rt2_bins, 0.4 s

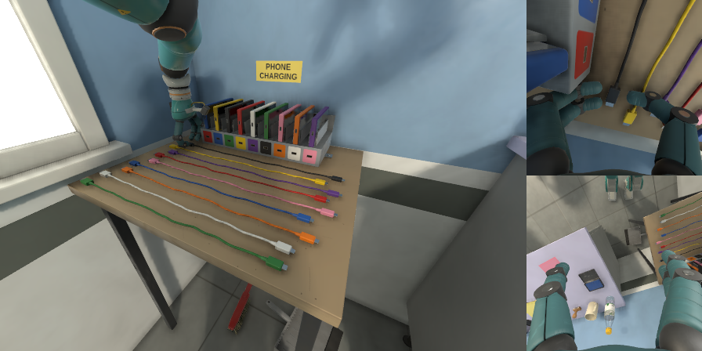R 361 -92 447, 0 0 -100, 0 100 0, 126, tips 0 -75 146, 12 74 147, -12 74 147. L 424 679 10, 4 6 -100, -84 -53 -6, 31, tips 0 25 129, 12 -23 131, -12 -23 131. Base. Head 46 31. Camera 171 65 255, 60 62 -52, 72 -70 0

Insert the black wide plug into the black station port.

0 128 128 128 128 128 128 0 128 128 128 128 128 128 128 128 128 128 128 123 128 127 129 193 128 128 128 128 128 128 128 128 128 128 128 128 128 128
